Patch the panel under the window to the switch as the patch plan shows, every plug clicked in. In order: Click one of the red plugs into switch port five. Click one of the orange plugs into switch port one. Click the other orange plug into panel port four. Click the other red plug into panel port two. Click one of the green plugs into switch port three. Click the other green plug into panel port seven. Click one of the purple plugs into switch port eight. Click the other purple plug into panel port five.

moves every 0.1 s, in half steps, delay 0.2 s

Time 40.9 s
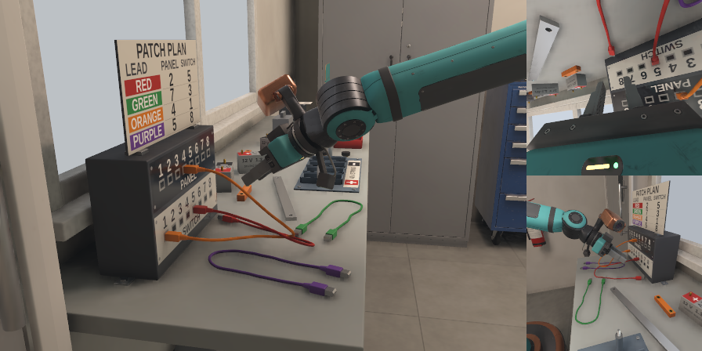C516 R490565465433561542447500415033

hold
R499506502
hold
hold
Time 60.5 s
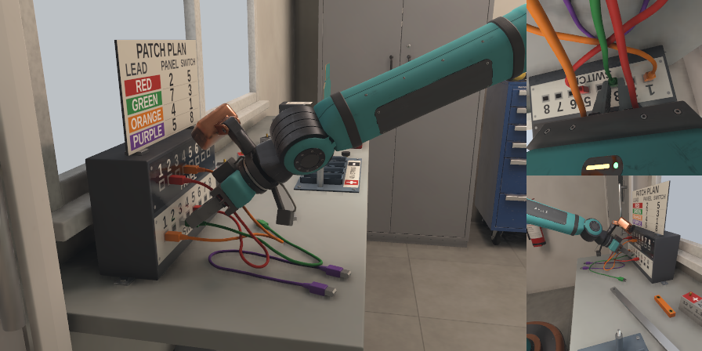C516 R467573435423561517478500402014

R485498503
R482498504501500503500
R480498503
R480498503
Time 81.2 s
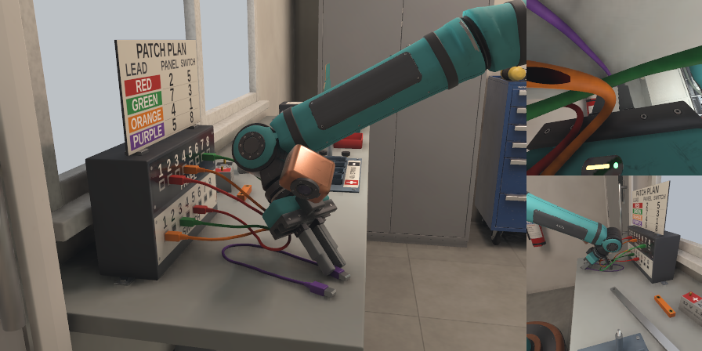C516 R525586413547567443577500564014

R491420520500506500500
R491410527500512500500
R500426537500524500500
R509450542500534500500
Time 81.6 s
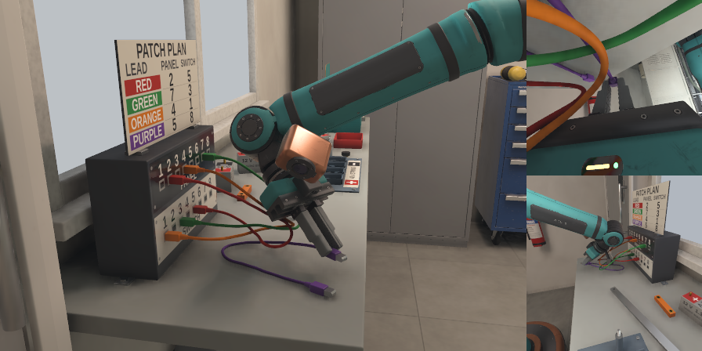C516 R524577415546567442579500562014

R515470547500542500500
R515480550500546500500
R517482551500548500500
R517482551500548500500
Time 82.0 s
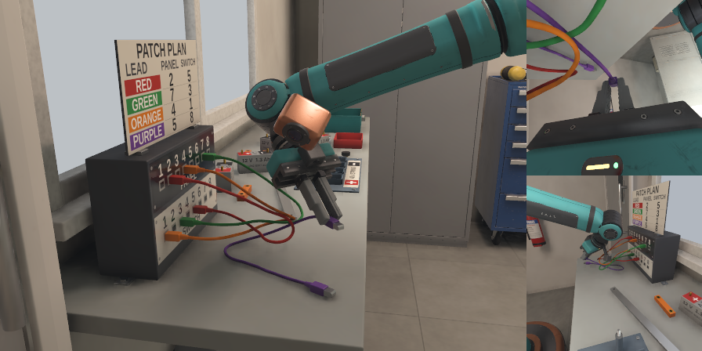C516 R525569423534567434589500545014

R517482551502546501500
R516482553502546501500
R514482552502546501500
R514482552500548500500
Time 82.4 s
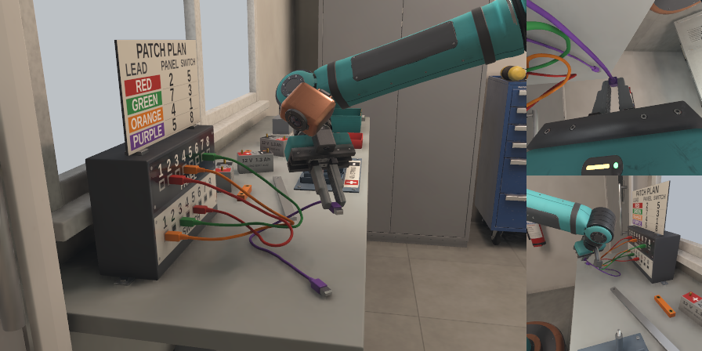C516 R527566432514567427598500518014

R513480551500548500500
R512482548502548501500
R508480546502546501500
R504480541502546501500
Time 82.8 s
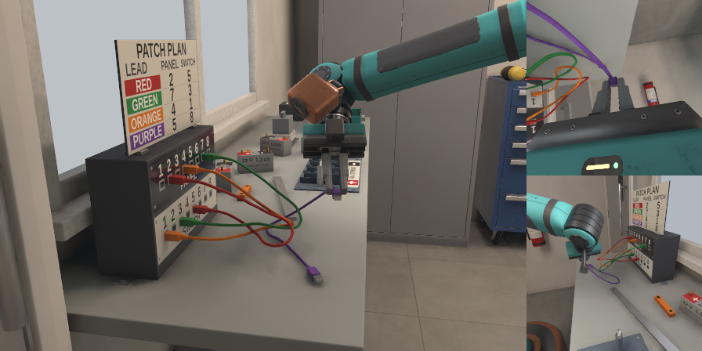C516 R529563441493567426599499490014

R501480539502546501500
R496480535500548500500
R495478534500548500500
R491478532500548500500
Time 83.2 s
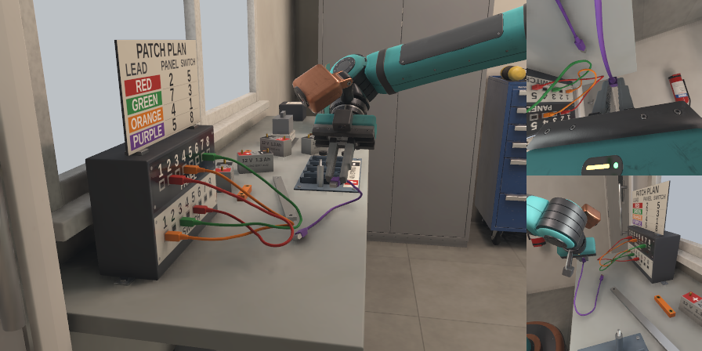C516 R530560448473567431593500463014

R491478532502546501500
R491478532502546501500
R491478532502548501500
R492478530502548501500
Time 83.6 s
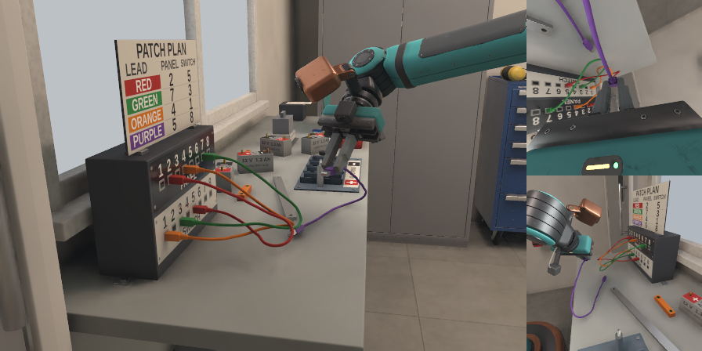C516 R528556454455567441579499439014

R494478531502548501500
R495478534502548501500
R495478534500548500500
R495478534500548500500
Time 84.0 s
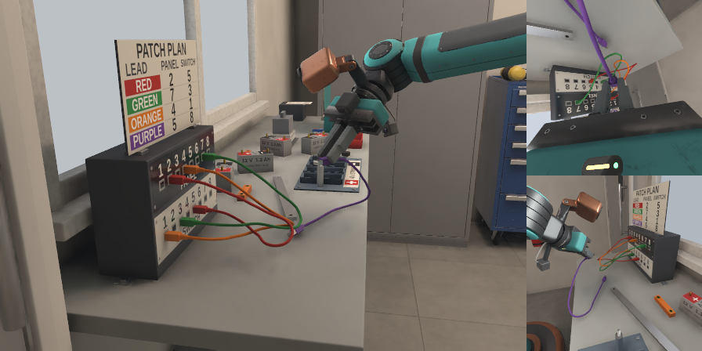C516 R526553459440567456559500419014

R495478534502548501500
R495478534502546501500
R492482535502546501500
R485488535502546501500
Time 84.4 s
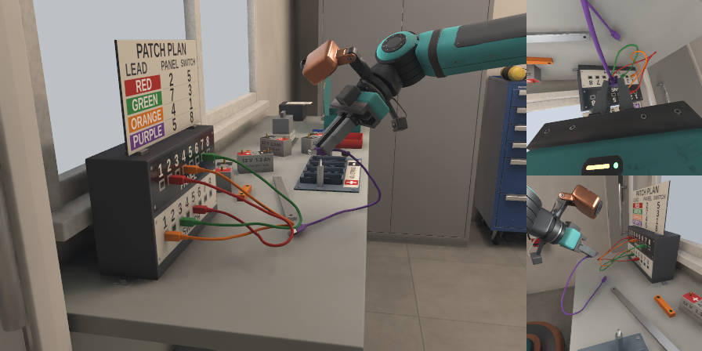C516 R525550465430567475533499406014

R466502531502548501500
R446520527501546503500
R420544519501540503500
R402562511501532503500
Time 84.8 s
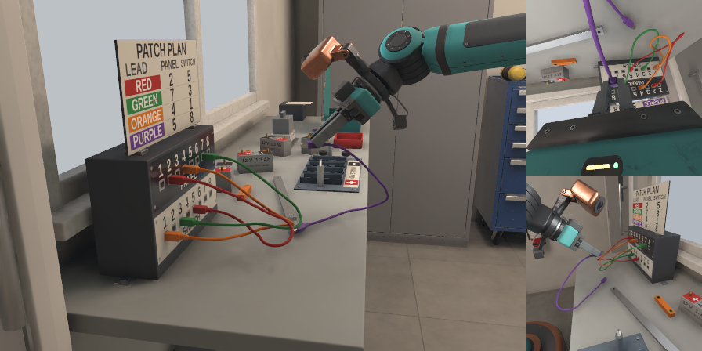C516 R521549471426567495506500400014

R392574504501526503500
R390578500502520505500
R394574497502516505500
R399570496500514504500
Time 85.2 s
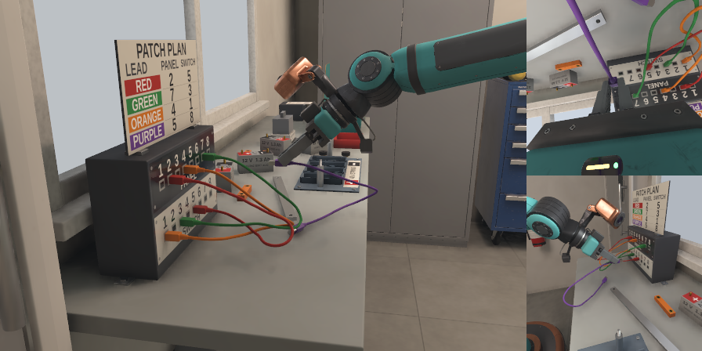C516 R504559473426566510487500401014

R411554496501510503500
R425540494
R445522496
R463512497
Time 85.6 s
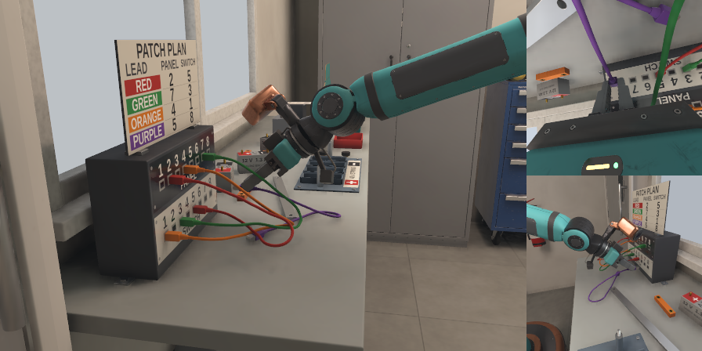C516 R487571473425565516479500402014

hold
R494500499
hold
R501498498500502500500
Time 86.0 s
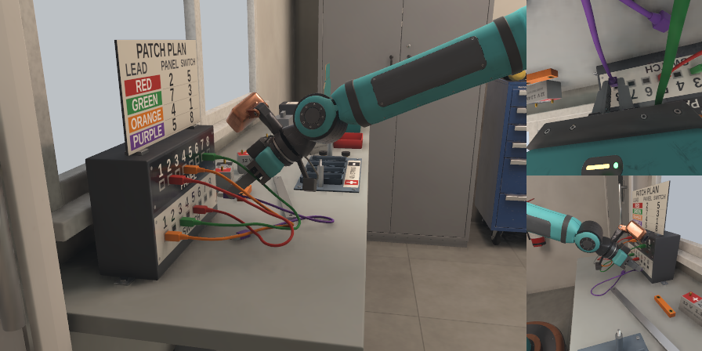C516 R481573472425564516479500402014

hold
hold
hold
hold
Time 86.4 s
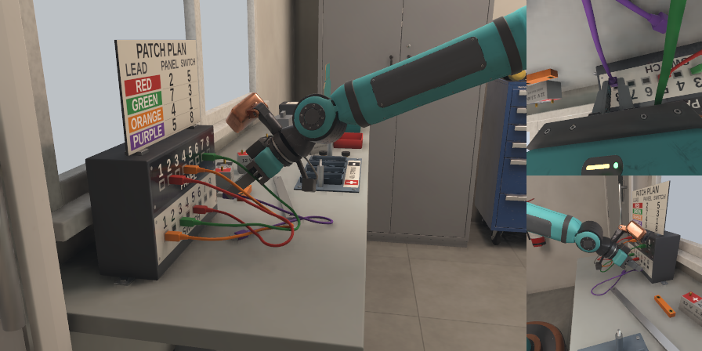C516 R481574472425564517478500402014

R492496502500498500500
R483496502
R479496504
R483496502
R487496502
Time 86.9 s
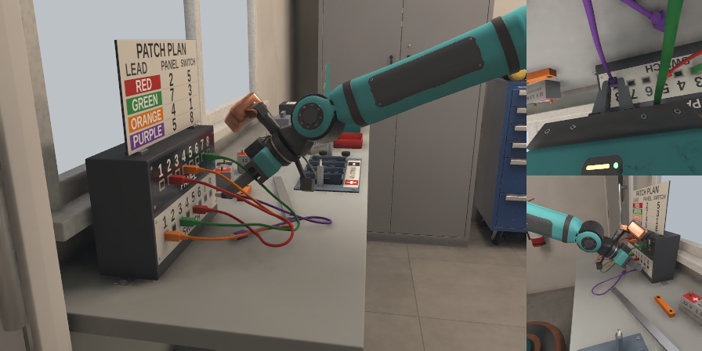C516 R479573473425564516478500402014

R489498503
R489498503
R487498502
R487498502
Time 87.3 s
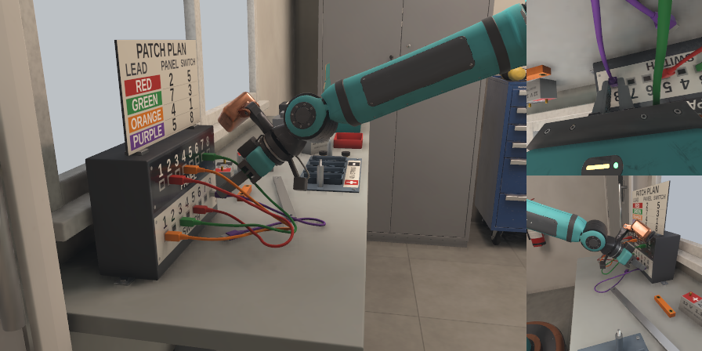C516 R476573473425565516479500402014

R486498504
R484498505
R481498505
R479498504500500504500
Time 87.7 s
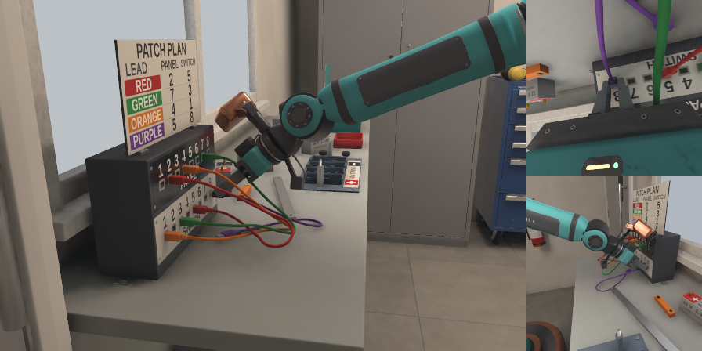C516 R475573473426565516479500402014

R479498504
hold
hold
hold
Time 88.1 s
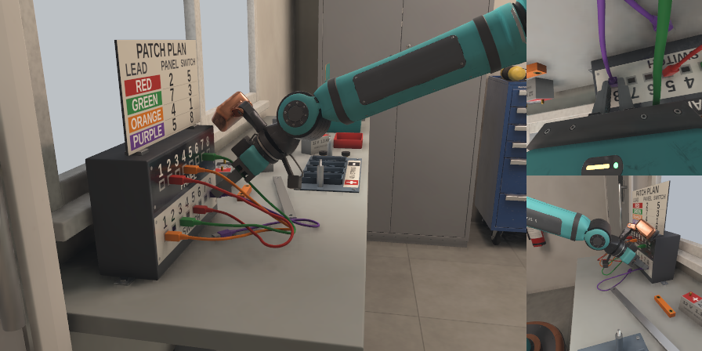C516 R474573474426566516479500402014

R485500503
R495500502
R505500498
hold
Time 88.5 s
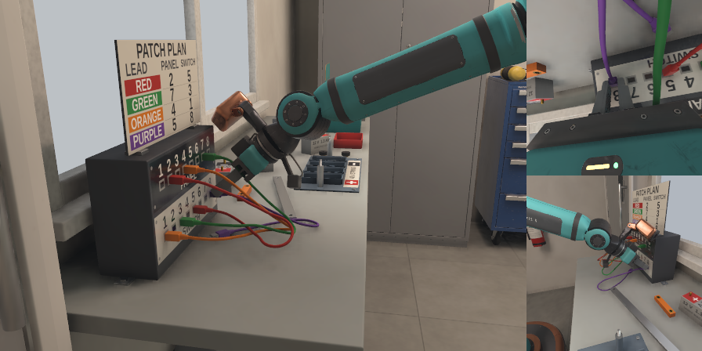C516 R474573474426566516479499402014

R505500498
R505498498
hold
hold
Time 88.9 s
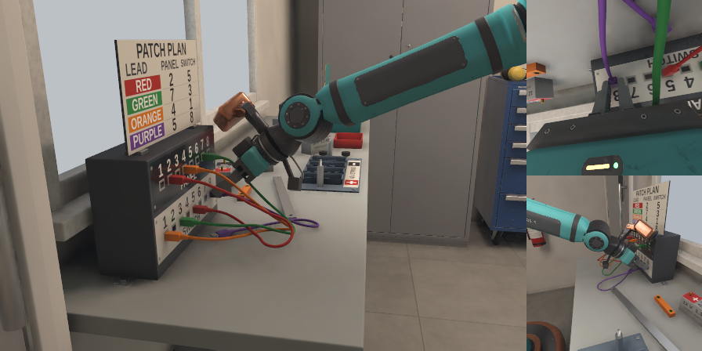C516 R474573474425564516479500402014

R503496499500500500500
hold
hold
hold
R503498499
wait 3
R503498499500500500510
hold
hold
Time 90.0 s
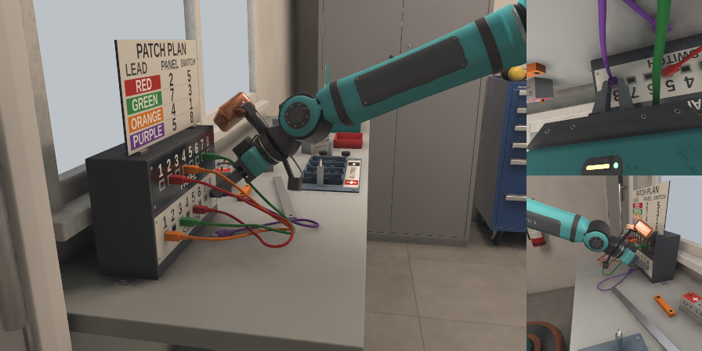C516 R474573474425564516479500402014

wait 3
R524482495
R547466490501498498500
R574454487501488498500
R590458487501478498497
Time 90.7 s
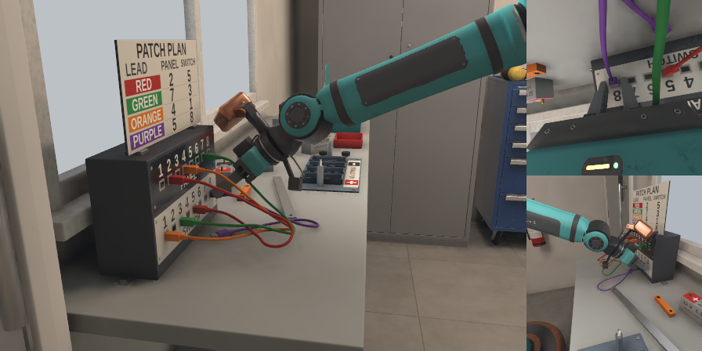C516 R475573474425564516479499402024

R590476491500466500500
R584492494500458500500
R575502497500454500500
R571510496500454500500
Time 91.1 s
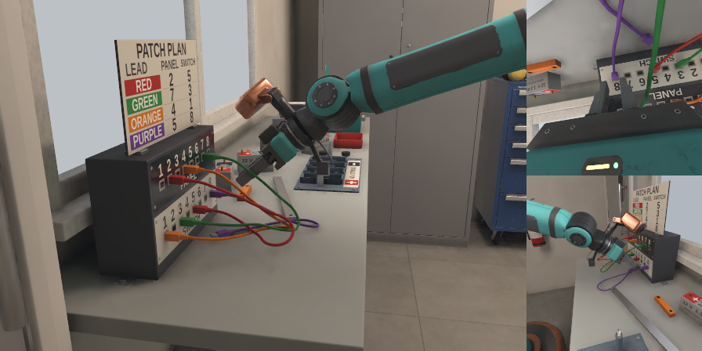C516 R489566472424564508489500401021

R566518496500454500500
R560526495500456500500
R549532495500462500500
R537530496500470500500
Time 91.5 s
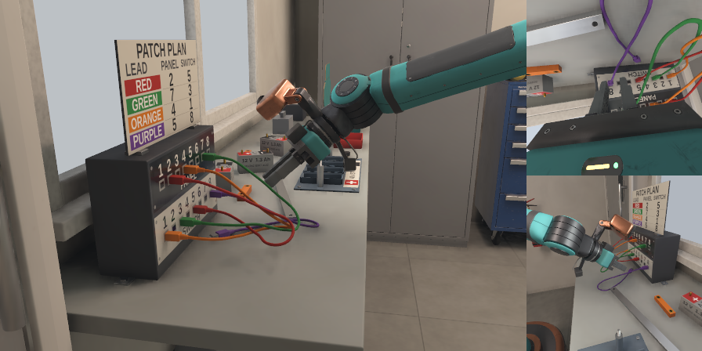C516 R501568471425564488516500401021

R525524496500478500500
R518518496500486500500
R511510497501492498500
R505504498
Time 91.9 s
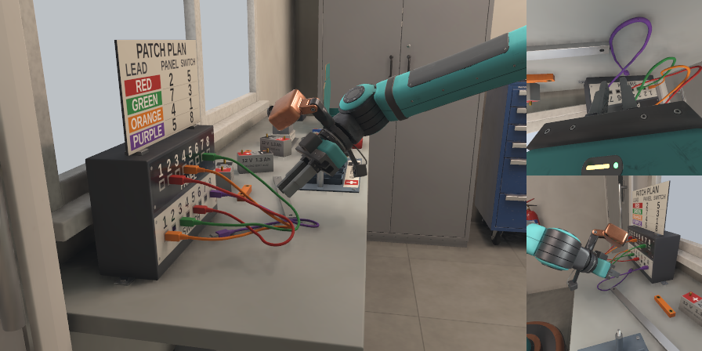C516 R508573471428564473535501406021

hold
hold
R493518492497500501500
R485538487
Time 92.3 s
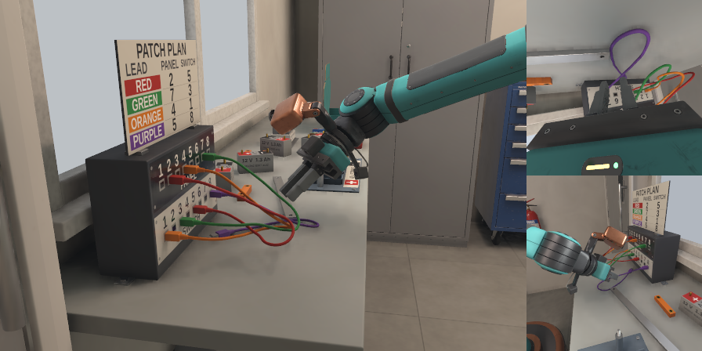C516 R509575470430565471539501408021

R478552483
R477550484
R480538486
R485526489
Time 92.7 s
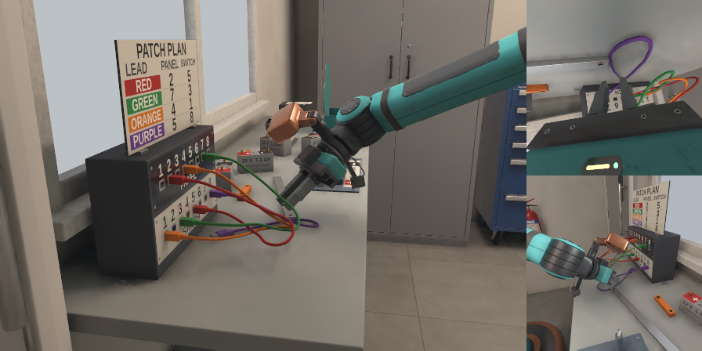C516 R506580469429564470539500408021

R490512494
hold
hold
R503498499500500500479
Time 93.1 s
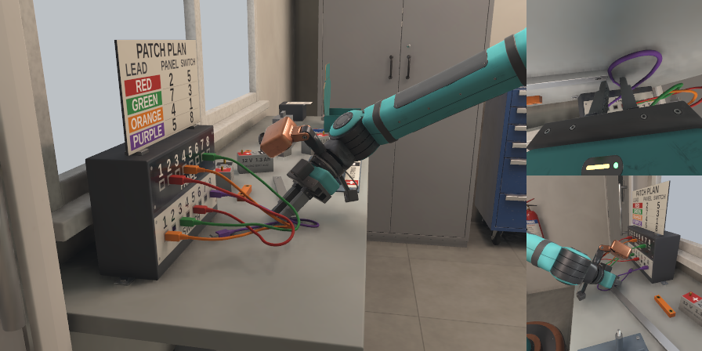C516 R503586467429564470539500408021

hold
hold
hold
hold
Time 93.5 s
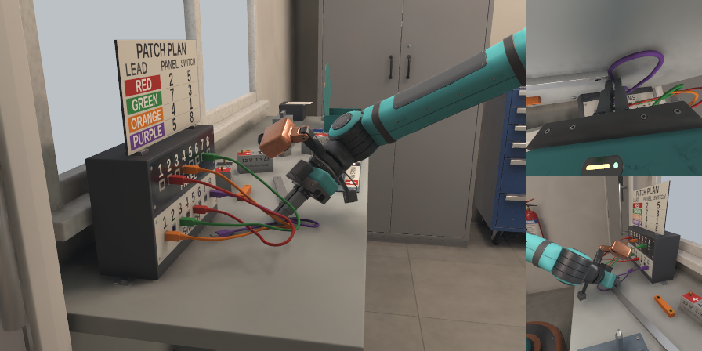C516 R503586467429564470539500408004

hold
R511482504500508500500
R525468512500516500500
R545466523502526501500
R556478534502534501500
R564494541502540501500
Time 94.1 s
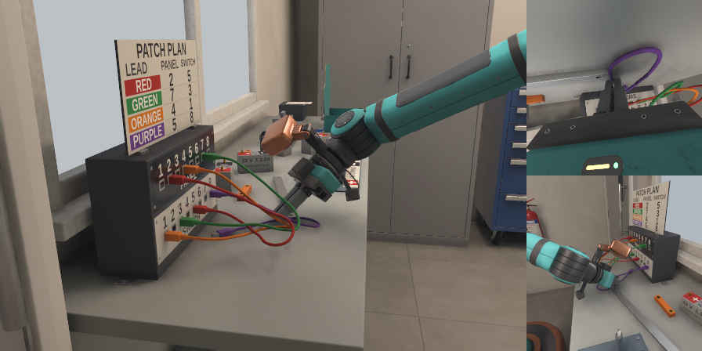C516 R505584468429564473535499406004

R567506545500540500500
R565512544500538500500
R558514540500534500500
R549512532501528498500
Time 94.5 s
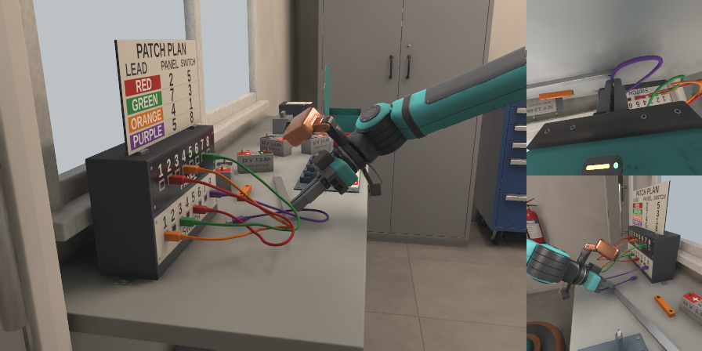C516 R515582474424564489515500401004

R537508523503522499500
R526506515503514499500
R517502510500510500526
R510500506
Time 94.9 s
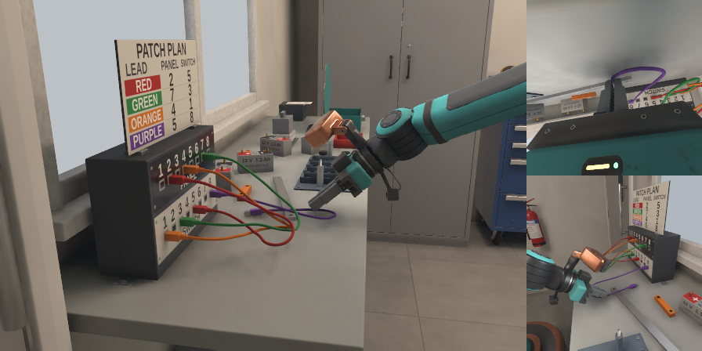C516 R523584480423564502497500400004

R505500503500502500500
hold
hold
hold
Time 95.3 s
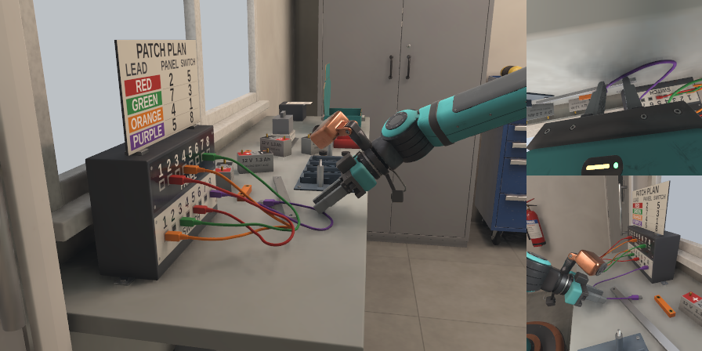C516 R525585482423564505493500400030

R502494501500502500500
R493474505500508500500
R482452511500516500500
R470442524500528500500
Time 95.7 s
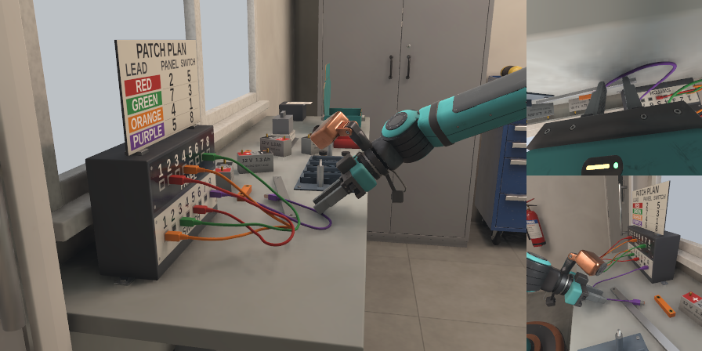C516 R525585482423564506492500400030

R460446535501536503497
R454460545501542503500
R452474549503544504500
R455484548503540504500
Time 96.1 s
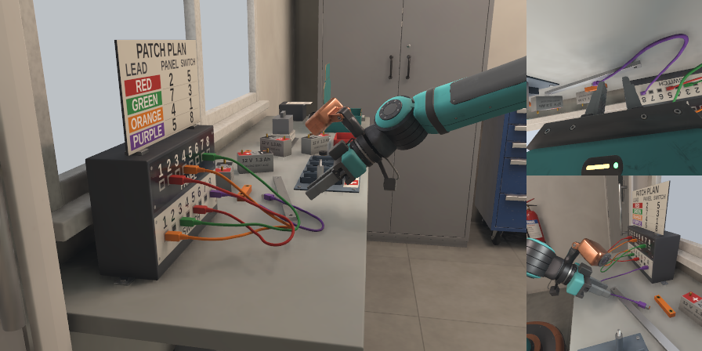C516 R521577485425564516479500402026

R459490544502536505500
R469492535503530504500
R476494526501522503497
R485494519501516503500
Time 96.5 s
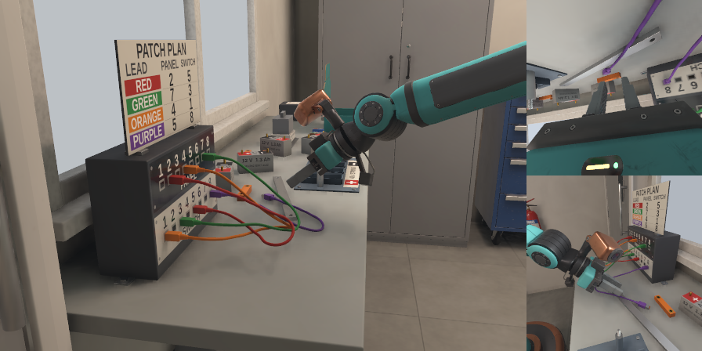C516 R513574494430563534456500410027

R491496511
R497496505502506501500
hold
hold
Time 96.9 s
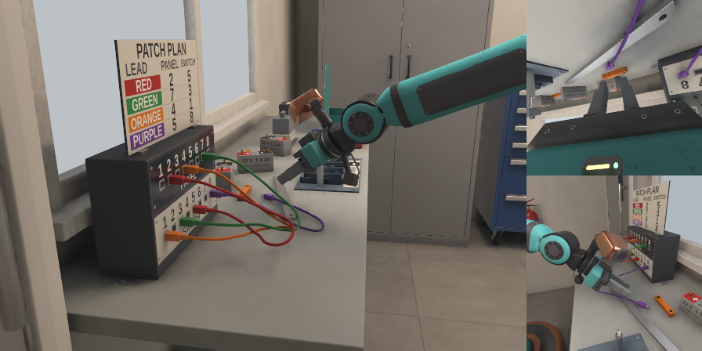C516 R509574497434562542447500415024

R502498501
hold
hold
hold
R497500501497508498500
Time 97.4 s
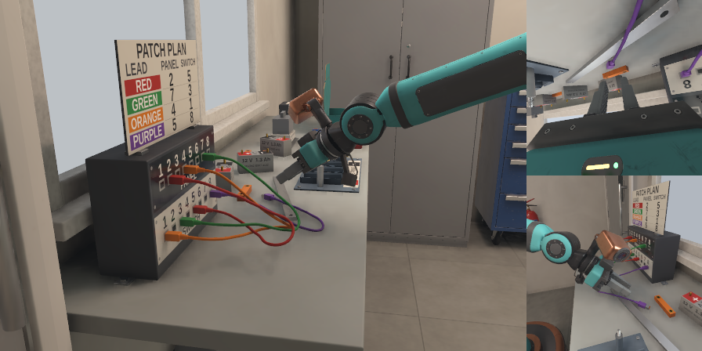C516 R509574498434562543446500416024

R493504505496518495497
R486508508493528492500
R480512512493536492500
R476520518493538492500
